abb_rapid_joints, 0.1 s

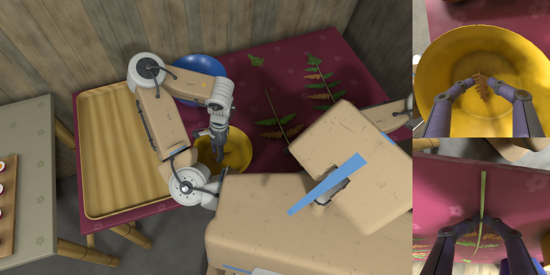R joints 112 -5 -104 117 -68 -17 87, 343 14 17, 34 24 -91, -57 82 0, 0, tips 0 -8 145, 0 8 146. L joints 129 39 -123 136 -66 25 32, 247 274 36, -24 2 -97, 83 52 -19, 20, tips 0 19 146, 0 -18 147. Torso joints 330. Base. Camera -167 151 949, 45 17 -88, 25 -97 -6
T_ROB_R: MoveAbsJ [112.1,-5.0,-103.7,117.5,-67.5,-16.9,86.8], vmax, fine, tool0;
T_ROB_R: g_MoveTo 0.0;
T_ROB_R: Set_thumb [0.0,-8.0,145.4];
T_ROB_R: Set_index [0.0,7.6,146.2];
T_ROB_L: MoveAbsJ [129.1,39.2,-123.0,135.9,-65.9,24.6,32.3], vmax, fine, tool0;
T_ROB_L: g_MoveTo 19.9;
T_ROB_L: Set_thumb [0.0,18.6,145.7];
T_ROB_L: Set_index [0.0,-18.0,146.7];
Set_torso [329.9];
Set_base [0.0,0.0,0.0];

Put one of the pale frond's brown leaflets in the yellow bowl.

T_ROB_R: Set_thumb [0.0,4.2,139.7];
T_ROB_R: Set_index [0.0,-11.3,136.3];
T_ROB_L: MoveAbsJ [129.1,38.9,-122.9,135.5,-65.9,24.8,32.3], vmax, fine, tool0;
T_ROB_L: g_MoveTo 5.0;
T_ROB_L: Set_thumb [0.0,11.7,143.5];
T_ROB_L: Set_index [0.0,-6.9,142.8];
